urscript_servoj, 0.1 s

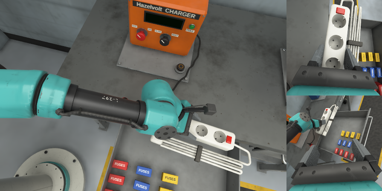R joints -14 6 126 72 -25 118, 521 -217 1114, 84 -1 -54, -17 -96 -24, 94. L joints -21 70 49 6 26 146, 880 -108 926, 51 -52 -69, -71 -71 1, 56. Camera 667 -132 1451, 20 34 -92, 91 -41 4
servoj([-0.2523, 0.1013, 2.1936, 1.2574, -0.4339, 2.0522]) # right
rq_move(0) # right
servoj([-0.3723, 1.2244, 0.8587, 0.1088, 0.4561, 2.5503]) # left
rq_move(104) # left

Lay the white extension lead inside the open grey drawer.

servoj([-0.2525, 0.1008, 2.1941, 1.2564, -0.4338, 2.0531]) # right
servoj([-0.4272, 1.2307, 0.9505, -0.1178, 0.4322, 2.8240]) # left
rq_move(130) # left
